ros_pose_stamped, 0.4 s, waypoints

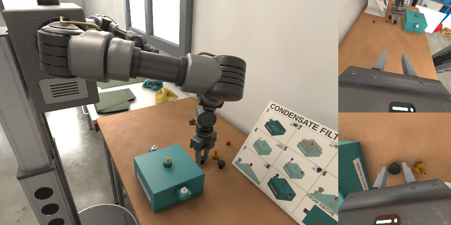R 494 -230 847, 0 0 -100, 95 30 0, 40. L 488 240 1035, -2 -85 -53, -100 1 1, 40. Base. Camera 81 -813 1454, 36 80 -48, 91 -41 0
right_pose: {position: {x: 0.4942, y: -0.2304, z: 0.8468}, orientation: {x: 0.591, y: 0.806, z: 0.001, w: 0.003}}
right_gripper: {position: 0.0397}
left_pose: {position: {x: 0.4876, y: 0.2399, z: 1.0351}, orientation: {x: 0.616, y: -0.621, z: 0.337, w: 0.348}}
left_gripper: {position: 0.0400}
base: {forward: 0.0000, left: 0.0000, turn_left: 0.000}

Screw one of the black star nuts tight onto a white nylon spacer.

right_pose: {position: {x: 0.4943, y: -0.2303, z: 0.8456}, orientation: {x: 0.595, y: 0.804, z: 0.001, w: 0.003}}
right_gripper: {position: 0.0327}
left_pose: {position: {x: 0.4875, y: 0.2400, z: 1.0351}, orientation: {x: 0.616, y: -0.621, z: 0.338, w: 0.348}}
